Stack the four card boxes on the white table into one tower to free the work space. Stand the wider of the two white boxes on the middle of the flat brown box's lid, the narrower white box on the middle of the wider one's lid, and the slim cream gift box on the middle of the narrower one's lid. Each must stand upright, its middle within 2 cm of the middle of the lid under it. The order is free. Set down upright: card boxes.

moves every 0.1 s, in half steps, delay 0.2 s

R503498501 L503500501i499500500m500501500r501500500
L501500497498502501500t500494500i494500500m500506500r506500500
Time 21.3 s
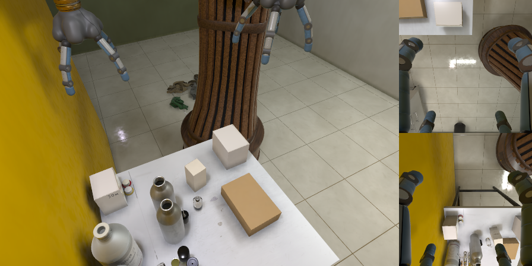C545 R411589415500600500594500466196t500390679i609500679m500609679r391500679e388525516 L549577429500600500406500534196t500610679i610500679m500390679r390500679e501532517

L497498490497504504500t500488500i488500500m500512500r512500500
L492502482494506506500t500489500i489500500m500511500r512500500
L487506473490510508500t500496500i499500500m500501500r501500500
L483512470486516512500t500494502i486500503m500514503r513500503
L482520467484520516500t500504500i497500500m500502500r502500500
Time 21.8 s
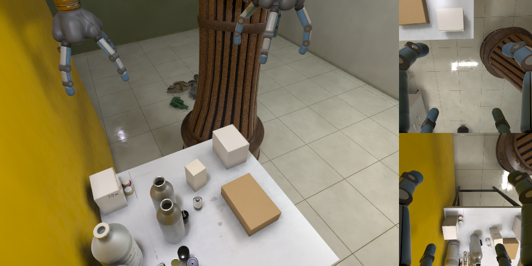C545 R411589414500600500594500466196t500390679i609500679m500609679r391500679e388525516 L547577424496600496408498538176t500598679i598500679m500402679r402500679e501533516

L484526468480522518500t500500499m500501499
L486530471480524518500t500496500i496500500m500504500r504500500
L489532476480526518500t500479501i474500501m500527501r527500501
L490532478478524519500t500497500i497500500m500503500r503500500e529524507
L491534480479524521500t500506498i511500498m500490498r490500498e545536511
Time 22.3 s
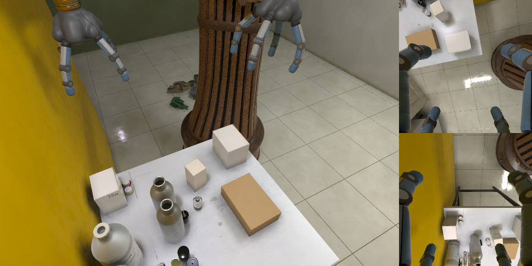C545 R411589414500600500594500466196t500390679i609500679m500609679r391500679e388525516 L541585415479596482419493558155t500590680i585500681m500415681r415500681e505536516

L494534481478524519500i517500498e561544514
L494536481478524519500t500504499e566544516
L495538482479524521500e567542513
L493540483479524521500e569540509
L493540483480524518500m500499500e570538507
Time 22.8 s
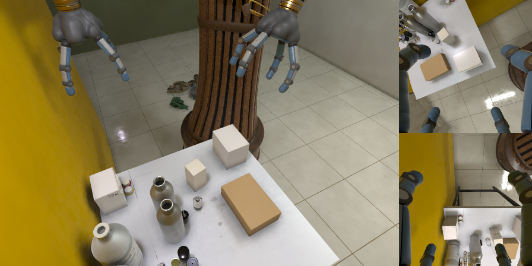C545 R411589415500600500594500466196t500390679i609500679m500609679r391500679e388525516 L537595408456585472438493578170t500595679i595500679m500405679r405500679e521547520

L495540482482522517500e569534505
L496538484484518516500e556526498
L497536486487516514500
L496532489488512511500
L498526492490508508500
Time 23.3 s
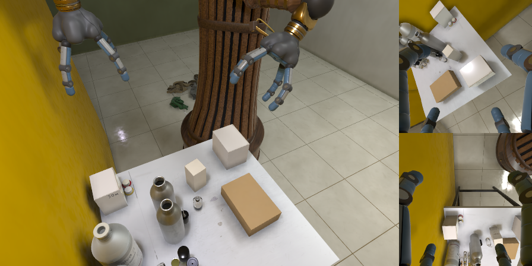C545 R411589414500600500594500466196t500390679i609500679m500609679r391500679e388525516 L534605404440575470453498588171t500595679i595500679m500405679r405500679e536555521

L500518496496506505500
L501510497
L502502499498500501500
hold
hold
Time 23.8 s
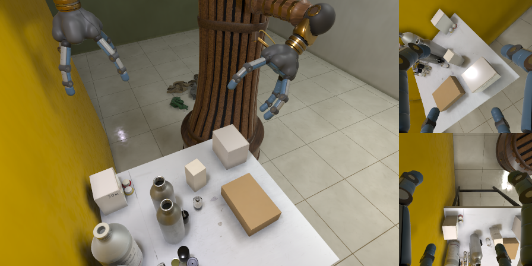C545 R411589414500600500594500466196t500390679i609500679m500609679r391500679e388525516 L533609402436571470457500590171t500595679i595500679m500405679r405500679e539556520

hold
hold
hold
L505498502
hold
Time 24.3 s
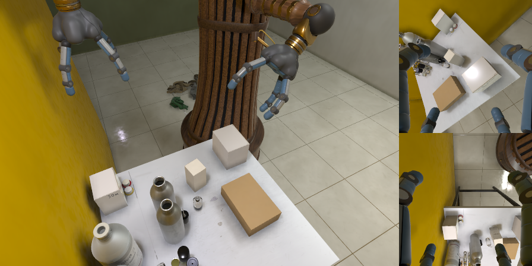C545 R411589414500600500594500466196t500390679i609500679m500609679r391500679e388525516 L533609402436571469457500590171t500595679i595500679m500405679r405500679e539556520

L504500503
hold
hold
hold
R504506503e500508496 L503506501e502510495
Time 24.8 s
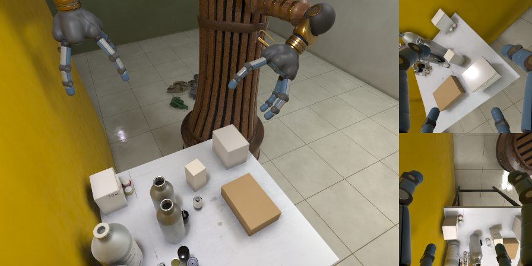C545 R411589414500600500594500466196t500390679i609500679m500609679r391500679e388525516 L533609402436571469457500590171t500595679i595500679m500405679r405500679e539556520

R504520503e500520496 L503520501e502522495
R503534501e502534495 L503534501e503536496
R501544502e503542496 L501546502e503542498
R503550501e503544498 L503552501e505544497
R503544501e503540496 L504544503e505542497
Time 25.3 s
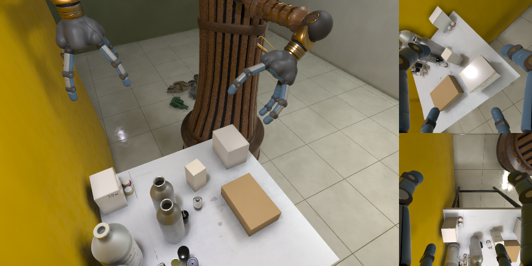C545 R411597415500600500594500466196t500390679i609500679m500609679r391500679e388532516 L533616402436571470457500590171t500595679i595500679m500405679r405500679e539563520

R504536503e500538496 L504538503e503542498
R502538503e501540497 L501540502e503542498
R501540502e503540496 L503540501e503542496
R503538501e502538495 L503538501e503542496
R503536501e500538496 L503538501e503542498
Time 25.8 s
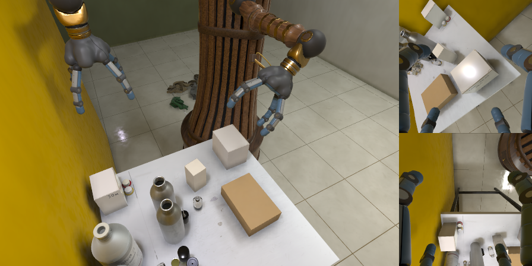C545 R411609415500600500594500466196t500390679i609500679m500609679r391500679e389543517 L533629402436571469457500590171t500595679i595500679m500405679r405500679e539574520

R503536501e500538496 L501538502e503542498
R503536501e500540496 L503538501e503542496
R503534501e500540496 L503536501e503542496
R501526502e497536495 L503528501e501542497
R501514502e497522495 L501514502e501526497
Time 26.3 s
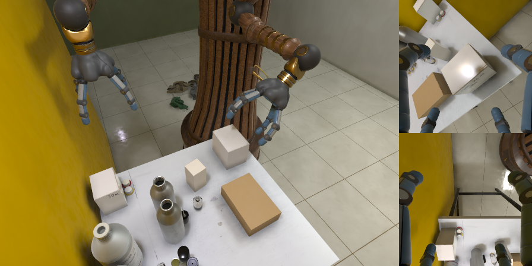C545 R411621415500600500594500466196t500390679i609500679m500609679r391500679e389554516 L533640402436571469457500590171t500595679i595500679m500405679r405500679e539585520

hold
hold
L504502503
hold
L503500501t500499500r501500500
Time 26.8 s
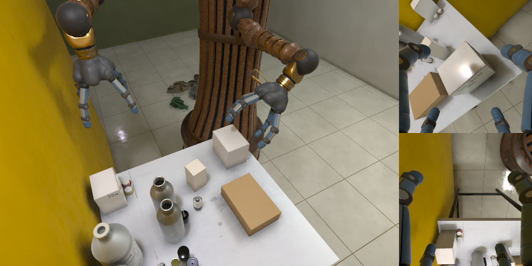C545 R411622415500600500594500466196t500390679i609500679m500609679r391500679e388557516 L533641402436571469457500590171t500595679i595500679m500405679r405500679e538588520

L500504500t500493500i494500500m500506500r506500500
L498510497500502500500t500488500i489500500m500512500r512500500
L489518492500504500500t500489500i489500500m500512500r512500500
L480528488500504500500t500493500i489500500m500512500r512500500
L475532489t500496500i488500500m500512500r512500500
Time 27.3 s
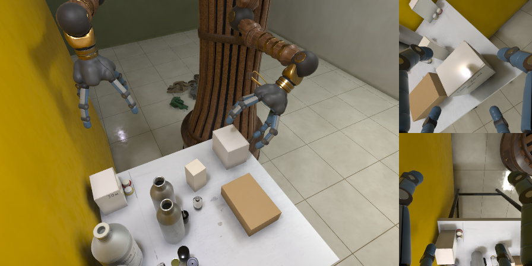C545 R411622415500600500594500466196t500390679i609500679m500609679r391500679e388557516 L531644401436571471459500591148t500583679i584500679m500416679r417500679e540589519

L478528489t500496500i488500500m500512500r512500500
L483520494t500494500i488500500m500512500r512500500
L489512497t500492500i488500500m500512500r512500500
L496506497t500491500i488500500m500512500r512500500
L500502500t500490500i488500500m500501500r512500500
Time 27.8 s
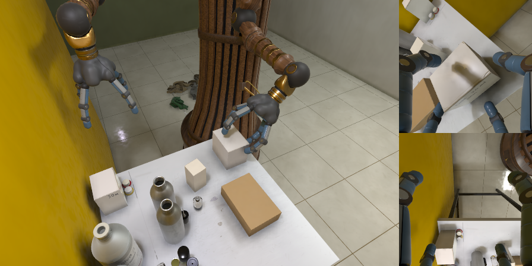C545 R411622415500600500594500466196t500390679i609500679m500609679r391500679e388557516 L526650398435571471459500591124t500576679i568500679m500432679r433500679e542590518

Lt500488500i488500500m500498500r512500500
Lt500488500i488500500r512500500
Lt500501500i487500500r512500500
Li487500500r512500500
Li487500500r512500500
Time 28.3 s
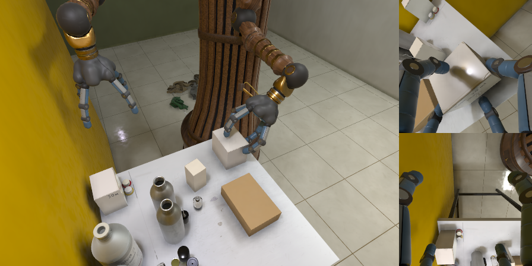C545 R411622415500600500594500466196t500390679i609500679m500609679r391500679e388557516 L526651398436571471459500591112t500563679i550500679m500432679r452500679e542590518

Lt500501500i487500500r512500500
Li487500500r512500500
Lt500499500i497500499m500502500r502500499
Lt500494499i491500495m500509499r508500495
R503498501 Lr508500495
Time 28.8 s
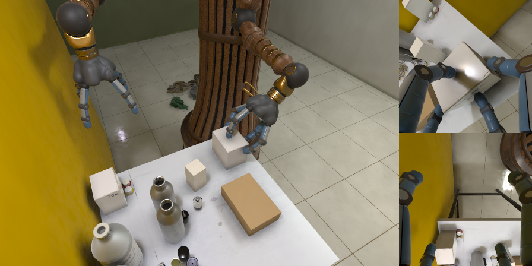C545 R411622415500600500594500466196t500390679i609500679m500609679r391500679e388557516 L526650398435571471459500591115t500566679i539500681m500432679r462500681e542590518

hold
Lt500497500
hold
L501496502
L500486500e499500494
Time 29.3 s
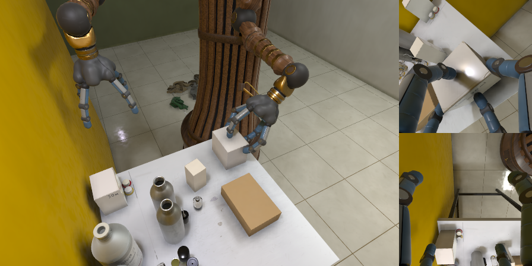C545 R411622415500600500594500466196t500390679i609500679m500609679r391500679e388557516 L526651398435571471459500591110t500564678i537500679m500434679r463500678e542590518

L502470492i495500498e505502488
L506454483t500495499m500507499e524508486
L509440467t500494499i497500499m500508499r505500498e564520478
L511432450t500493499i496500499m500510499r506500498e591524461
L515438444t500491499i493500498m500513498r509500498e594522450
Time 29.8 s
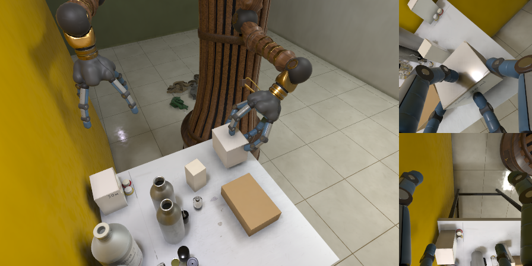C545 R411622415500600500594500466196t500390679i609500679m500609679r391500679e388557516 L527640392436571471459500591109t500564679i530500676m500435679r466500677e548592516

L515454448t500490499i493500498m500514498r510500497
L512466452499498503500t500489498i492500497m500515497r511500496
L511468455497496502500t500488498i491500496m500516497r512500495
L513472454497496502500t500488497i489500495m501517496r513500494e613496453
L512476448497496504500t500487497i488500495m501519496r515500494e611488440
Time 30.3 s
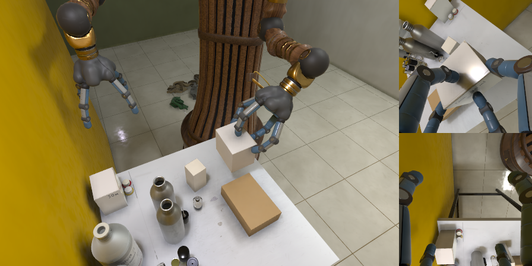C545 R411622414500600500594500466196t500390679i609500679m500609679r391500679e388557516 L529630379437572471458500591108t500563679i530500676m500436679r466500678e575596503

L515476441497496504500
L515482432497496502500t500485497i486500494m501521495r515500494
L517488420498496501500
L517494415499496503500
L518504421
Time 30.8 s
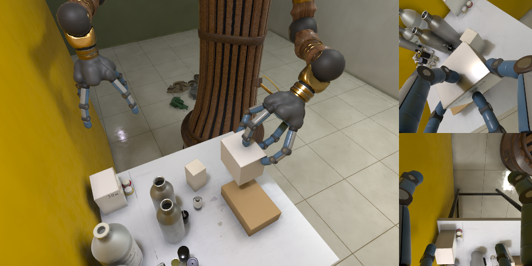C545 R411622414500600500594500466196t500390679i609500679m500609679r391500679e388557516 L532625362437572470455499589107t500562679i529500676m500436679r468500677e602590484

L515512437497498502500
L511516455
L508518473
L507514487
L505508497
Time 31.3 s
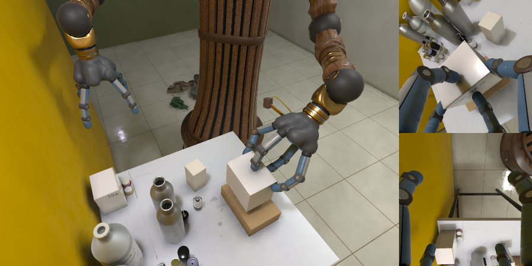C545 R411622414500600500594500466196t500390679i609500679m500609679r391500679e388557516 L535629346437571469455499589107t500562679i529500676m500436679r468500677e608583469

L503502501
hold
Li485501493m501522495
hold
hold
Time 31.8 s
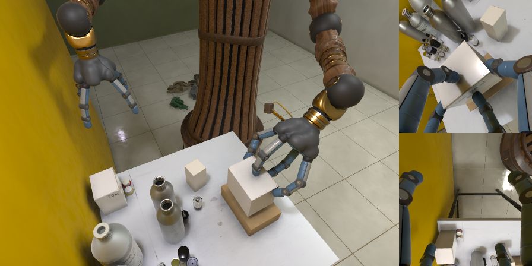C545 R411622414500600500594500466196t500390679i609500679m500609679r391500679e388557516 L536631345437571468454499589107t500562679i529500676m500436679r468500677e608583468

L499496503
L497496504498500501500
hold
hold
hold
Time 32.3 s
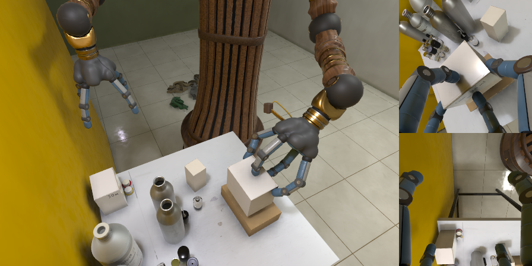C545 R411622414500600500594500466196t500390679i609500679m500609679r391500679e388557516 L535631345437571468454500589106t500562679i529500676m500436679r468500677e608583469

L505498504
L509504504497500502500t500485496m502521495r514501495
L510512506495500503500
L510518506494500506500
L507520505
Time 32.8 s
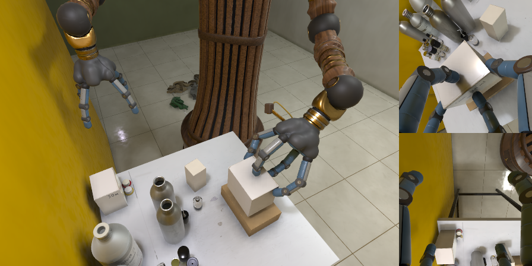C545 R411622414500600500594500466196t500390679i609500679m500609679r391500679e388557516 L537633346436570466454501589107t500562679i529500676m501436679r468500677e607584471

L505518504
L502512503498500501500
L501510502
L501506502
L499506503t500489498i490499496m499516497r512499495
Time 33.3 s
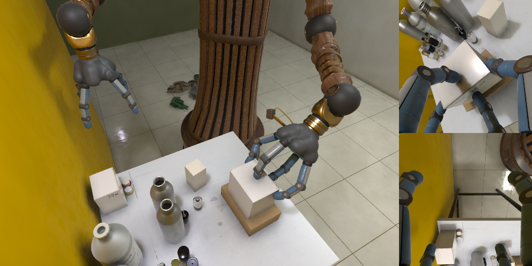C545 R411622414500600500594500466196t500390679i609500679m500609679r391500679e388557516 L538637346435567465454502589107t500563679i530501676m501437679r468501677e606585473

Lt500494499i496499499m499509499r506499498
Lt500496499i498499500m499506499r503500499
hold
hold
R501498502 L499502503i499499500
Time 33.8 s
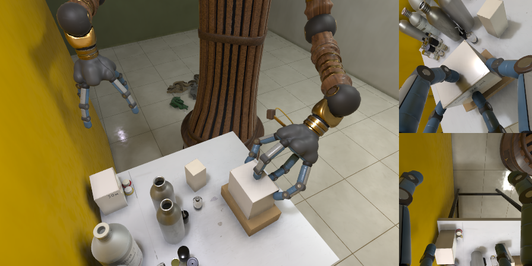C545 R411622415500600500594500466196t500390679i609500679m500609679r391500679e388557516 L538637346434567465454502589109t500564679i530501676m501436679r468501677e606585473

L499500503t500501500i512499503m499501499r489499502
Lt500512501i536499505m499489500r465500504
L499498503t500520500i551500502m499481500r449500502
Lt500518500i542500499m499481500r458500500
hold
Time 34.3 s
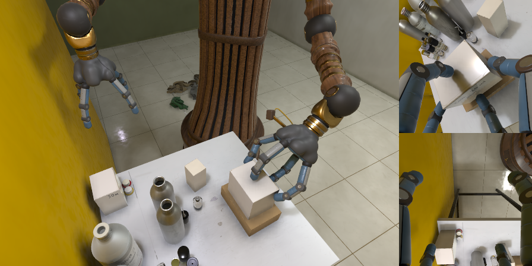C545 R411622414500600500594500466196t500390679i609500679m500609679r391500679e388557516 L537638346435567465454502589131t500576680i561500681m501426679r438500681e606585473

L501498502r491500498
L502494503
L505488509
L502478520
L491464533
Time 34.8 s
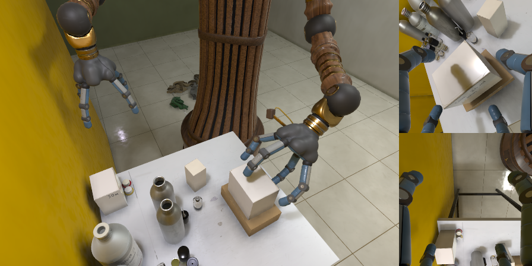C545 R411622414500600500594500466196t500390679i609500679m500609679r391500679e388557516 L538636347435567465454502589151t500585679i585500679m500415679r415500679e606586474

L472454545
L455448555
L438446557e471516530
L427448554502500499500
L418454550
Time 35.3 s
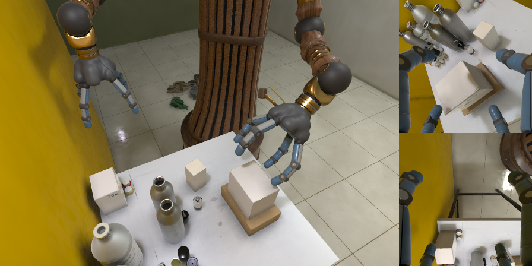C545 R411622415500600500594500466196t500390679i609500679m500609679r391500679e388557516 L529624358435567465454502589152t500585679i585500679m500414679r415500679e599591484

L411460545502502499500
L407466538
L406472532502500499500e495496478
L403476527e501490465
L402482520500500500500
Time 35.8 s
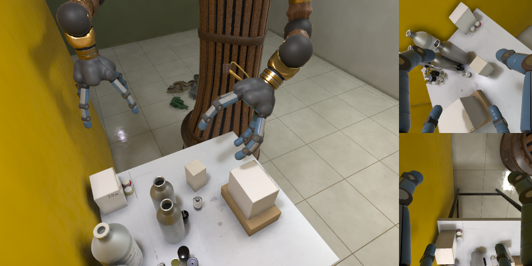C545 R411622415500600500594500466196t500390679i609500679m500609679r391500679e388557516 L501614370436569466454501589152t500585679i585500679m500414679r415500679e592592485

L399490512
L396498507500500500500
L399504499e487474423
L399508495500500500500
L402516488
